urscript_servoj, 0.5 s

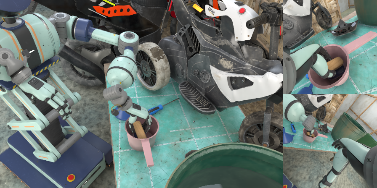R joints 105 54 -72 135 -98 90 -114, 419 -151 303, 0 0 -100, 97 26 0, 96, tips 15 -25 116, 21 118 117, 4 118 118, -12 119 114. L joints 84 24 -92 93 47 -92 114, 622 98 82, 8 -11 -99, -75 -67 1, 34, tips 15 -20 124, 21 -70 126, 4 -67 125, -13 -62 122. Torso joints 196. Camera 1019 -464 931, -42 60 -68, 81 58 1
servoj([1.8270, 0.9466, -1.2625, 2.3529, -1.7041, 1.5699, -1.9885]) # right
rq_move(0) # right
set_thumb([0.015, -0.025, 0.116]) # right
set_index([0.021, 0.118, 0.117]) # right
set_middle([0.004, 0.118, 0.118]) # right
set_ring([-0.012, 0.119, 0.114]) # right
servoj([1.4597, 0.4256, -1.6087, 1.6216, 0.8165, -1.6100, 1.9926]) # left
rq_move(165) # left
set_thumb([0.015, -0.020, 0.124]) # left
set_index([0.021, -0.070, 0.126]) # left
set_middle([0.004, -0.067, 0.125]) # left
set_ring([-0.013, -0.062, 0.122]) # left
set_torso([0.196])

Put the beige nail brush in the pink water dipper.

set_ring([-0.012, 0.118, 0.114]) # right
rq_move(148) # left
set_thumb([0.015, -0.015, 0.124]) # left
set_index([0.021, -0.074, 0.126]) # left
set_middle([0.004, -0.071, 0.125]) # left
set_ring([-0.013, -0.066, 0.122]) # left
